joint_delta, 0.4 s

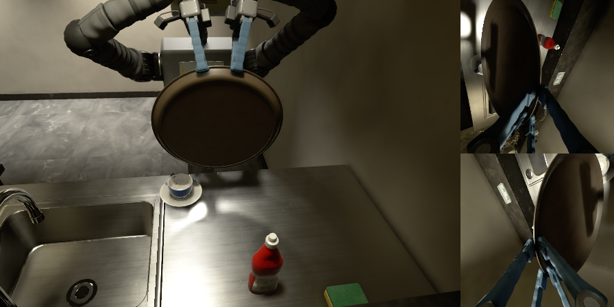R joints 123 23 -69 100 -143 129 130, 518 -39 481, 70 10 -71, -71 22 -67, 3. L joints 141 28 -95 94 -102 96 131, 526 47 484, 60 -20 -77, 80 8 60, 4. Camera 1244 -114 772, -77 17 -61, 18 98 5

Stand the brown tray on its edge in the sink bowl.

R585459398441535515404497 L435571558570508414633528
